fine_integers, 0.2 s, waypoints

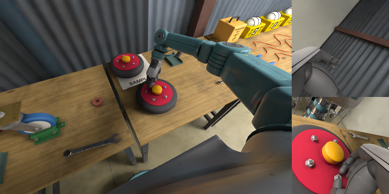R 511 -250 56, 0 1 -100, -55 84 1, 5, tips 17 32 106, 18 62 108, 7 43 74. L 434 438 631, 100 -9 2, -8 -96 -26, 96, tips 15 12 123, 21 -106 124, 4 -106 125. Base. Head -25 54. Camera 134 -31 535, 53 -25 -81, -42 -91 0
51150,-24961,5634,9019,-30081,-111,545,1733,3215,10620,1780,6198,10795,652,4322,7392,43415,43846,63080,-20810,3643,-21539,9600,1513,1194,12311,2122,-10563,12425,408,-10616,12531,0,0,0,-4383,9407

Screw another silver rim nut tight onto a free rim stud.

51234,-25016,5634,8739,-30103,-9,351,1733,3415,10620,1780,6098,10795,649,4332,7415,43400,43824,63096,-20807,3646,-21542,9600,1512,1192,12311,2122,-10561,12426,408,-10614,12531,1,-2,0,-4380,9407
